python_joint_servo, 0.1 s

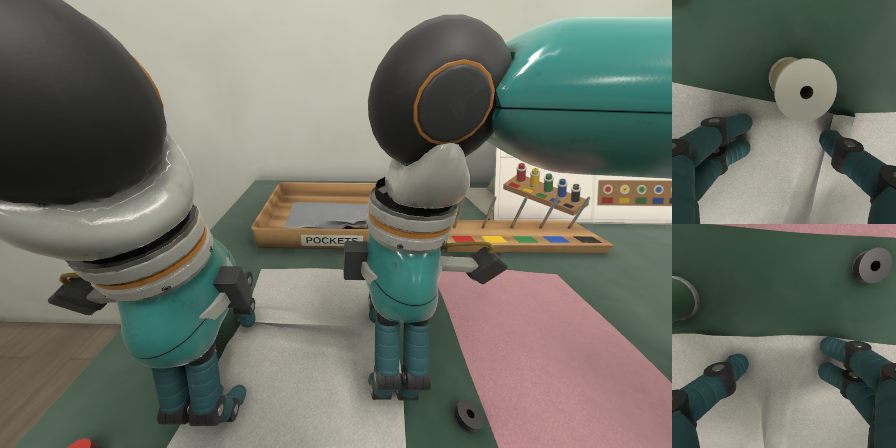R joints 67 34 -71 111 66 -90 -96, 341 -39 17, -1 1 -100, -100 -6 1, 57, tips 0 -38 145, 12 37 147, -12 36 146. L joints 91 49 -105 130 -120 65 112, 320 117 22, 15 0 -99, 99 6 15, 55, tips 0 38 146, 12 -33 146, -12 -35 146. Torso joints 483. Base. Head 3 32. Camera 197 5 260, 85 5 -53, 5 -100 0
right.servo_j([1.170, 0.599, -1.232, 1.945, 1.159, -1.578, -1.671])
right.gripper.move(0.057)
right.move_thumb(0.000, -0.038, 0.145)
right.move_index(0.012, 0.037, 0.147)
right.move_middle(-0.012, 0.036, 0.146)
left.servo_j([1.597, 0.858, -1.832, 2.273, -2.089, 1.143, 1.949])
left.gripper.move(0.055)
left.move_thumb(0.000, 0.038, 0.146)
left.move_index(0.012, -0.033, 0.146)
left.move_middle(-0.012, -0.035, 0.146)
torso.move(0.483)
base.move(0.000, 0.000, 0.000)
head.move(0.054, 0.560)

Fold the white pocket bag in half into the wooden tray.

right.servo_j([1.170, 0.598, -1.232, 1.943, 1.160, -1.578, -1.673])
right.gripper.move(0.058)
right.move_thumb(0.000, -0.038, 0.146)
right.move_index(0.012, 0.036, 0.147)
right.move_middle(-0.012, 0.036, 0.147)
left.servo_j([1.588, 0.853, -1.832, 2.298, -2.109, 1.159, 1.978])
left.gripper.move(0.057)
left.move_index(0.012, -0.037, 0.147)
left.move_middle(-0.012, -0.037, 0.147)
